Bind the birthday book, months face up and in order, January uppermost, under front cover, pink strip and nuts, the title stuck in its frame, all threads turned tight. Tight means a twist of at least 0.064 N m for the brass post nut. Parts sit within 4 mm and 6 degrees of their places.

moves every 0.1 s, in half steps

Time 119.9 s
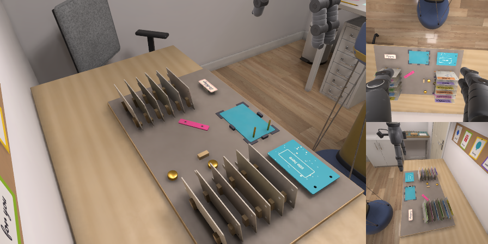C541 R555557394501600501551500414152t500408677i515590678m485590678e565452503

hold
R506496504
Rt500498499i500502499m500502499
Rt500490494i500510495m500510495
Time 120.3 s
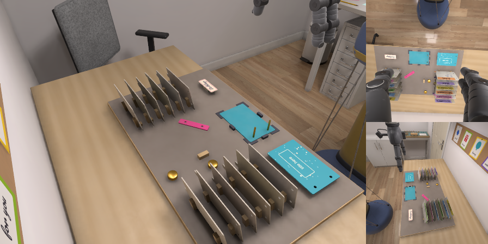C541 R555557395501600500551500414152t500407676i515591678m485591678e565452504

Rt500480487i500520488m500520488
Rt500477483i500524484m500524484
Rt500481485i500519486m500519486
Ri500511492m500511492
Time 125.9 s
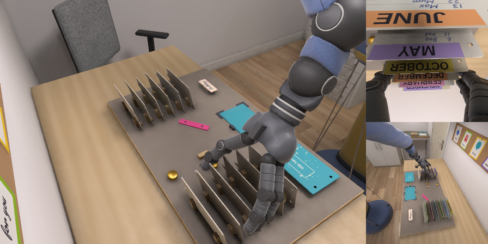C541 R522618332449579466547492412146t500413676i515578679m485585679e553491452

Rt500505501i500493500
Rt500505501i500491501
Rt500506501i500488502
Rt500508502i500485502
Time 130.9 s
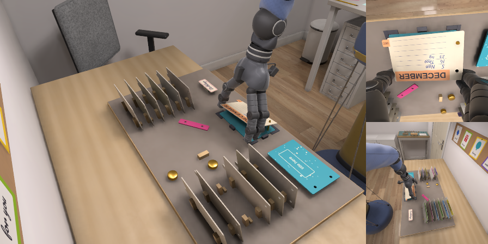C541 R536628400479597486539495408140t500417676i515574678m485585679e538492505

R502506502500506500500
R502504500
R502504500
R504508498
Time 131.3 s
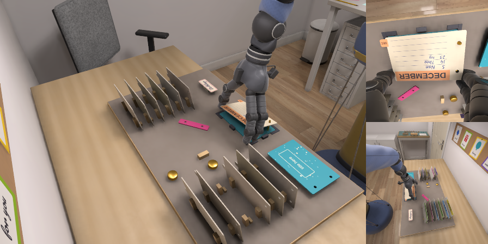C541 R536630400479597486538495408140t500417676i515574678m485585679e538493505

R504510498
R502508500
R502504500
hold
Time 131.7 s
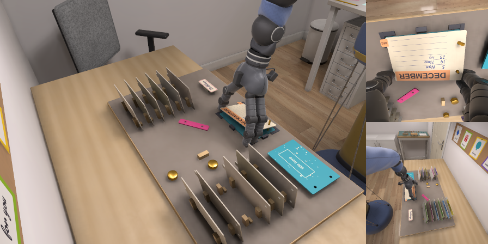C541 R536631400479597486538495408140t500417676i515574678m485585679e537494505

hold
hold
Rt500505501i500494501
R504496498t500501500i500500501
Rt500499500i500501500m500502500
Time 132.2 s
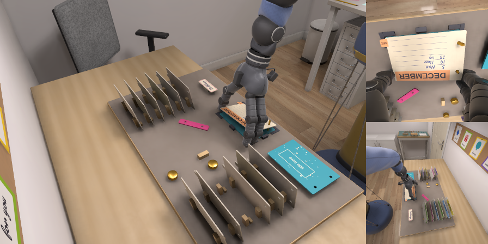C541 R536631400479597486538495408142t500416676i515575678m485585679e537494504

R502494500t500498500i500502500m500503500
Rt500497500i500503500m500504499
R502492500t500493501i500512500m500508497
R504478498t500490498i500520496m500516491
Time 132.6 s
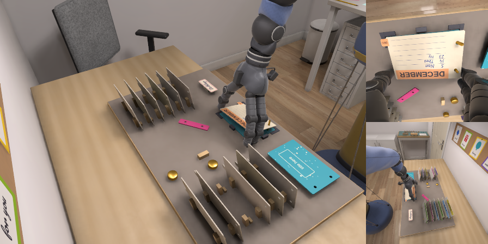C541 R536631400479597486538495408152t500411676i515581678m485590678e537494505

R504458498i500518495m500512493
R507426490500498504500t500493496i500510496m500505497e520458506
R514404479499498508500m500498501e528440496
R528406452496496520500e535438463
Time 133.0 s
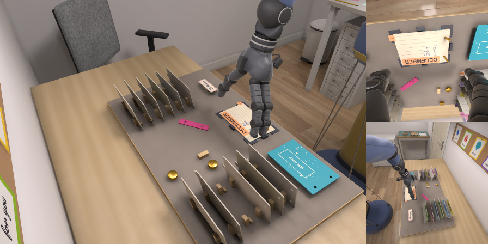C541 R537617398477596485539495408152t500401672i515598674m485600672e541485506

R538426429494494528500e538446429
R531444408492494531500e537458407
R514456397492494529500e532472402
R486476397492494521500e519498415
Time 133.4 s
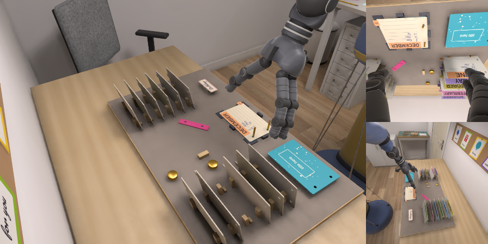C541 R541605380459589479543499410152t500400671i515598674m485598673e549475488

R462490399493496514500e505516430
R445500404491498507500e496530442
R439502403492498505500e494536445
R439506403494498504500e494540445
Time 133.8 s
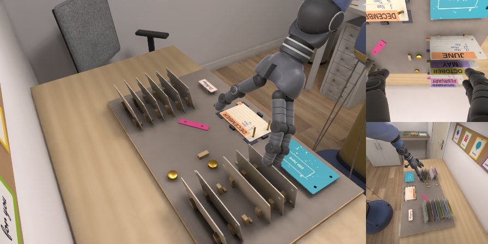C541 R531604359454585475545498411152t500400672i515598673m485598673e550479474

R441506403494498504500e494542443
R441504403492498505500e496544444
R439504405492498505500e498544442
R439506407492498505500e500546442
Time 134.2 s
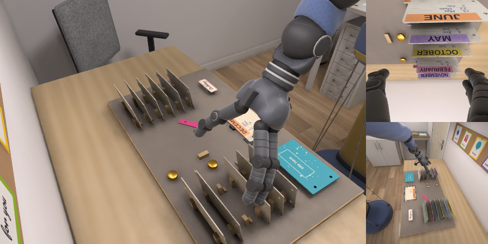C541 R518606339452583471546495411152t500400672i515598673m485598673e551486461

R442504413e502546442
R457506433494500504500e502540454
R471500456
R486498479
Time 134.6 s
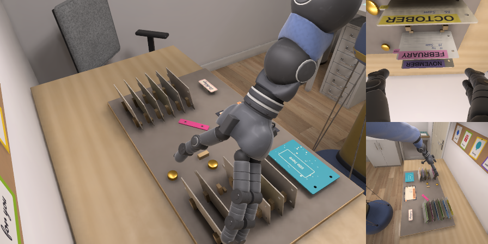C541 R508607324451581468546493411152t500400672i515598673m485598673e552493451

R497498492498498502500
hold
R502498500
hold
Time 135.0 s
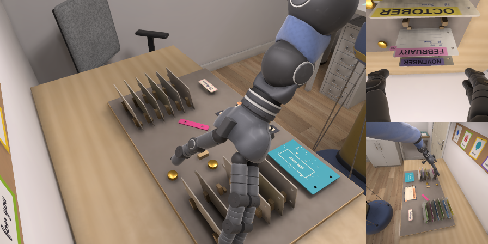C541 R508607323451580467547493412152t500400672i515598673m485598673e552493451

hold
R500512498t500509505i500492504m500494504
R500528498t500511505i500489505m500490505
R498540498t500506503i500498501m500497502
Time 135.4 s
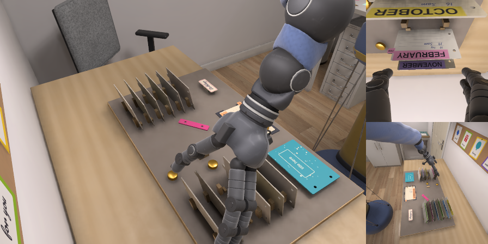C541 R507611323451581467547493412152t500408676i515591677m485592677e551495450

R498538496t500504502i500498501m500498501
R498532496t500496499i500497501m500496501e497526486
R502526496t500500501m500497501
R504516498t500502500m500497501
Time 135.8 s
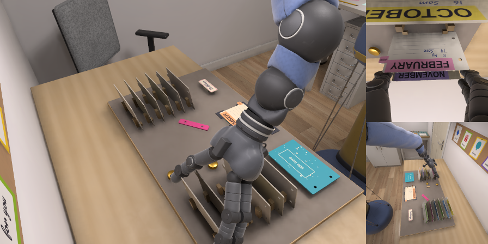C541 R507618322451580467547493412152t500407676i515589678m485589678e551500448

Rt500509504i500492503m500492503
Rt500503500i500499500m500498500
Rt500504501i500496501m500496501
Rt500508503i500494502m500494502
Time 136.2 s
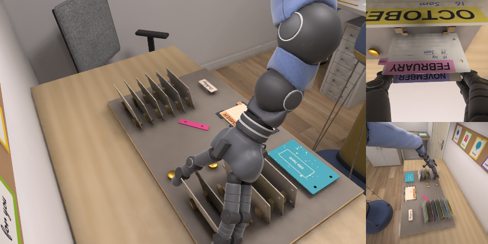C541 R506619322451580467547493412148t500414678i515584679m485585679e550500448

Rt500495497i500500499m500502500
Ri500497500m500504499
Rt500492495i500498499
Rt500497498i500495501
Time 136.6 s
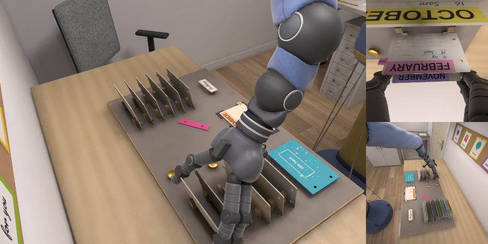C541 R507619322451580467547493412152t500408675i515581679m485587679e550500448

Rt500503501i500495501
Rt500506502i500494501
Rt500506502i500495500
Rt500504501i500496500
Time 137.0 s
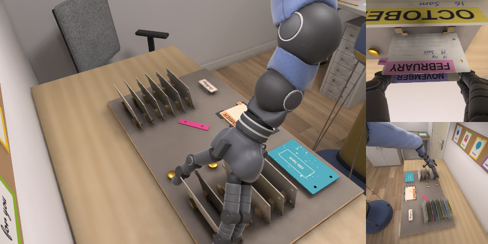C541 R507619322451580467547493412147t500412676i515576679m485587678e550500448

Ri500495500
Rt500503501i500493501
hold
Ri500494501
hold
R502496500
R502492500
R500482498
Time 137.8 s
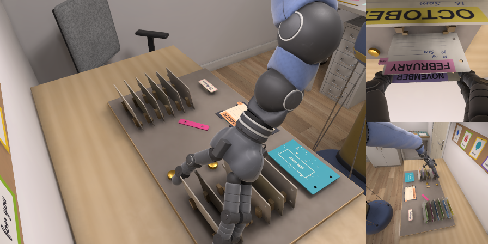C541 R506618322450580467547493412147t500412676i515575679m485587678e550500448

R494458494
R491434491e510476501
R489412491e514464503
R494400494e515458507
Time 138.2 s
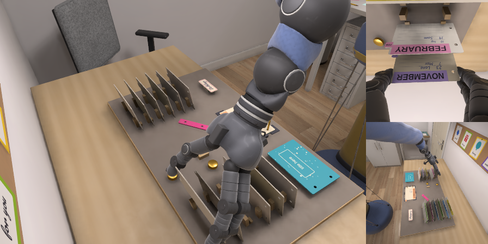C541 R504607321450580467547493412147t500412676i515575679m485587678e552494450

R504396506e515452519
R516398525e514448533
R534430557e502452556
R550466584e490460573
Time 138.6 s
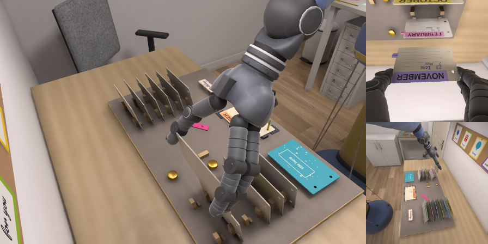C541 R507588326450580467547493412147t500412676i515575679m485587678e555482458

R559490599e484468581
R560496601e484474581
R561500599e488478577
R561500599e490480575
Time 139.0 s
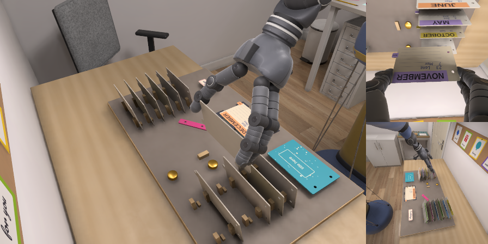C541 R519586347450580466547492412147t500412676i515575679m485587678e552475476

R560502601e492482576
R560502601e494482576
R560510601e495488572
R559516599502500496500e493494570
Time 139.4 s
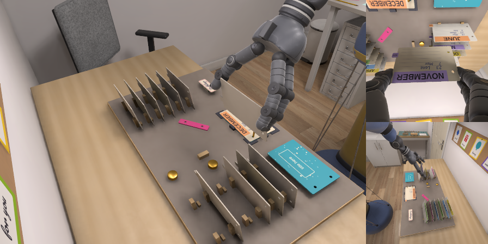C541 R529587366450580466547492412147t500412676i515575679m485587678e552470492

R559528597504500494500e491502564
R557536595507502492500e490506557
R555542594507502492500e486512555
R555544592505500492500e488512555
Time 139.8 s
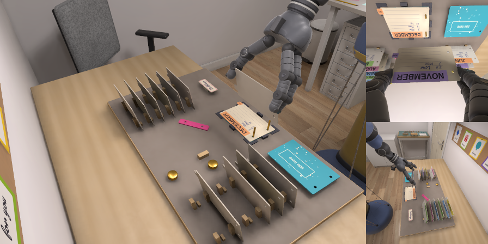C541 R542594389453582469546493412147t500412676i515575679m485587678e550470504

R555546592505500492500e488516553
R550548584507500490500e484522547
R524558548509500487500e476536524
R491568509511500483500e468550502
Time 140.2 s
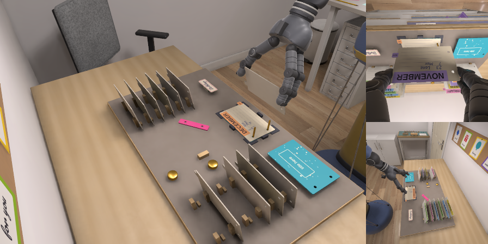C541 R551604405458586471546493412147t500412676i515575679m485587678e548474513

R458562477513500481500e467556489
R439548463514500479500e471550486
R444548466514500479500
R460554477511500481500
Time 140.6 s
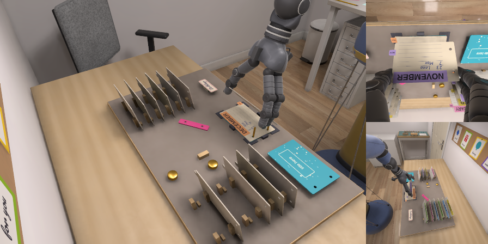C541 R540617399472594480545495411147t500412676i515575679m485587678e542484508

R475552490509500485500
R484538501507500488500
R494518504
R502506500
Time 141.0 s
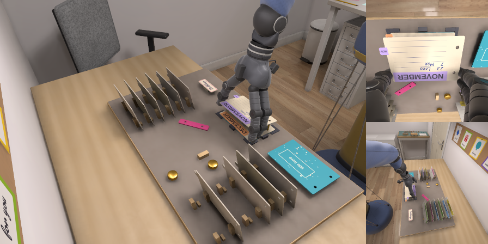C541 R536626399480597485545496411146t500412676i515575679m485587678e539491506

R504498498
hold
hold
hold
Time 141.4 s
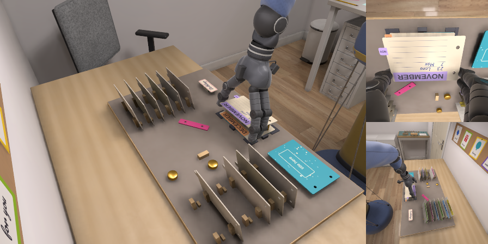C541 R537626398480597485545495411146t500412676i515575679m485587678e538491506

R506502504
R508506507
R508506507
R506504502e500502500
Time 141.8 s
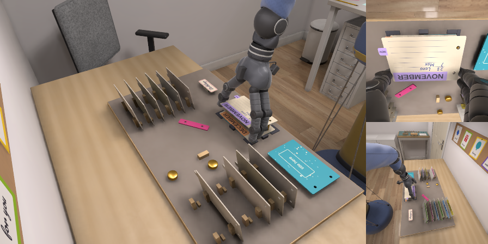C541 R537627400480597485545495411146t500412676i515575679m485587678e538492506

R504504498
R502508498
R502516500e488526501
R502522500e482538505
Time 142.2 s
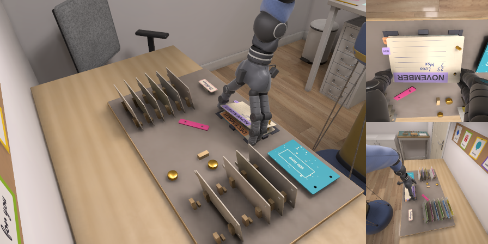C541 R537630400480597485545495411146t500412676i515574679m485587678e538493505

R502514500500502500500e481540507
R504504498e485532509
R504498500
hold
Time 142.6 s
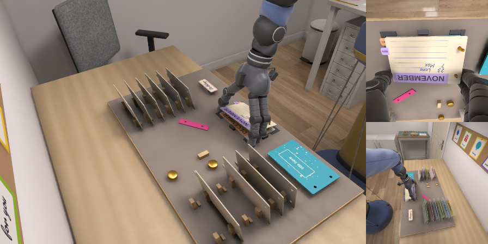C541 R537632400480597485544495411145t500412676i515573679m485587678e535498506

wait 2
Rt500502501i500498501
R502496498t500501500i500500501
Rt500498500i500501500m500502500
Rt500497500i500502500m500503500
R504496500t500496500i500504500m500504499
R504494500i500513500m500507496
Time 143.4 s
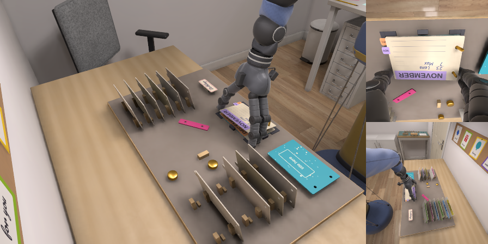C541 R537632400480597485544495410152t500409676i515577679m485591678e535498506

R502486500t500492497i500521495m500512493
R502472498t500492496i500517494m500509495
R504444498t500494497m500503498
R507420492500500502500m500499501e519458513
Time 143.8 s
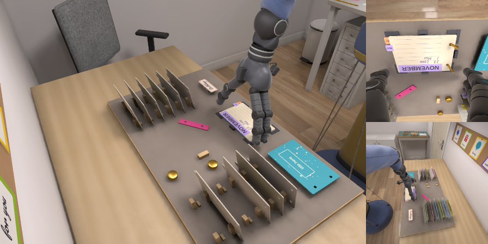C541 R537626400480597485544495410152t500401672i515596675m485600673e536495508

R514410471497500512500i500502499e525446488
R526416448494500522500e530444454
R532432426492502529500e532448424
R529446412490502531500e533458406
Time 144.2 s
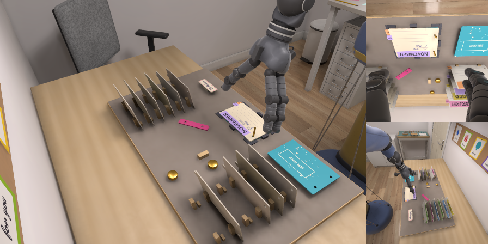C541 R541609390468593481544497410152t500400672i515598674m485599674e543483500

R515462403490500527500e528476402
R502476400491500519500e521492409
R486492399491498513500e510512421
R476502398491498509500e503524430
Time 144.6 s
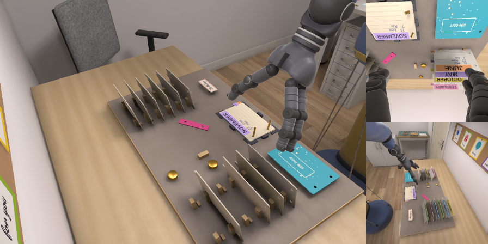C541 R541604369454586476544498410152t500400672i515598674m485599674e548480480

R472508398490498505500e501532436
R472508400490498505500
R471506402492498505500
R473506408492498505500
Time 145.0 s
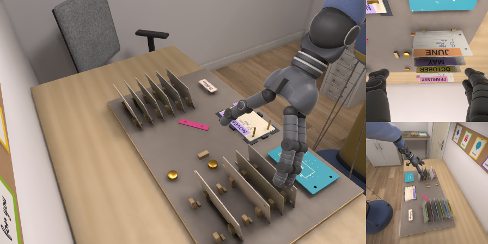C541 R534606348452583471545495411152t500400672i515598674m485599674e549486466

R479504430494498506500e503526456
R487504455494498504500e502518474
R496500478
R498498494
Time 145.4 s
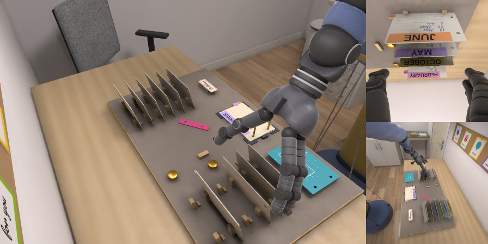C541 R531607337451581467546493412152t500400672i515598674m485599674e550489460

hold
hold
hold
hold
R502514498t500505503i500496502m500494503
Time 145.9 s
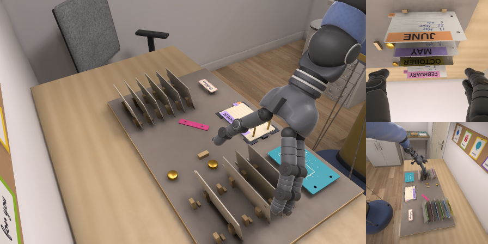C541 R531607337450580467547492412152t500400672i515598674m485599674e550489460

R500530498t500511505i500489505m500493504
R498540496t500506503i500490504
R498538496502500498500i500497502m500494502
R500534498t500499500i500498501m500495501
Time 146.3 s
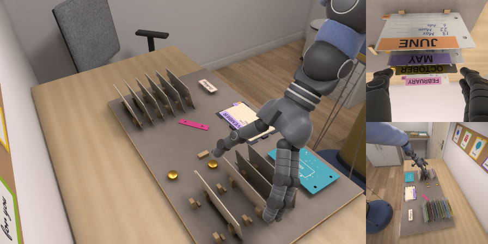C541 R530615336451581467546493412152t500407676i515589678m485591678e548494458

R500526498t500501501e495520490
R502516500t500504501
Rt500503501i500497501m500498501
Rt500508503i500492502m500493502
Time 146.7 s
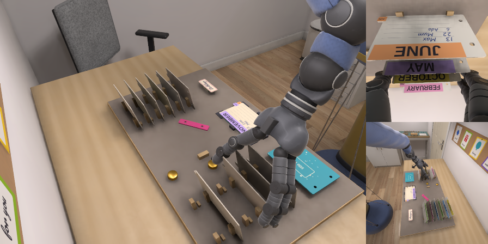C541 R530619336451581468546493412152t500410677i515588678m485588678e548496457

R502496498t500502501i500499501m500498501
Rt500506502i500497501m500496501
Rt500498498i500504498m500504498
Rt500496498i500499499
